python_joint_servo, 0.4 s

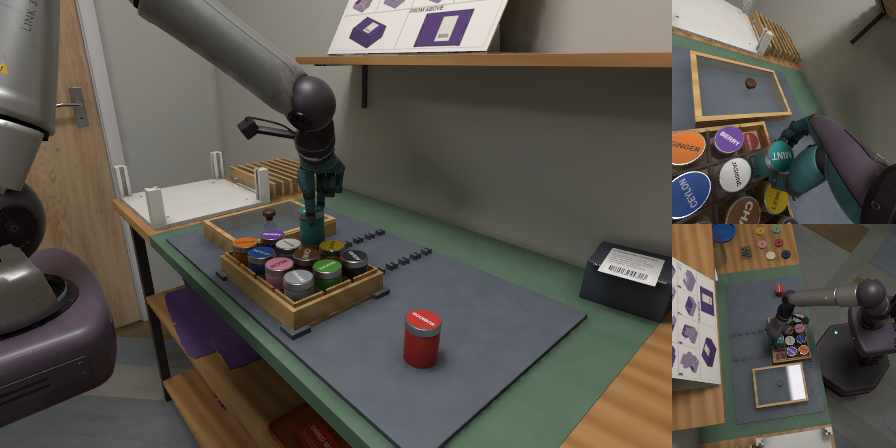R joints -29 29 -45 109 -108 -52 77, 524 42 127, 0 0 -100, 71 71 0, 40, tips 15 17 124, 24 73 126, 6 71 125, -10 43 56, -22 41 51. Torso joints 604. Base. Camera 93 -549 394, 59 72 -37, 77 -64 -1
arm.servo_j([-0.505, 0.498, -0.784, 1.899, -1.878, -0.900, 1.339])
arm.gripper.move(0.040)
arm.move_thumb(0.015, 0.017, 0.124)
arm.move_index(0.024, 0.073, 0.126)
arm.move_middle(0.006, 0.071, 0.125)
arm.move_ring(-0.010, 0.043, 0.056)
arm.move_little(-0.022, 0.041, 0.051)
torso.move(0.604)
base.move(0.000, 0.000, 0.000)

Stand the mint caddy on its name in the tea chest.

arm.servo_j([-0.484, 0.538, -0.772, 1.879, -1.872, -0.920, 1.344])
arm.gripper.move(0.025)
arm.move_thumb(0.016, 0.032, 0.122)
arm.move_index(0.023, 0.064, 0.124)
arm.move_middle(0.006, 0.065, 0.123)
arm.move_ring(-0.011, 0.042, 0.056)
arm.move_little(-0.021, 0.041, 0.052)
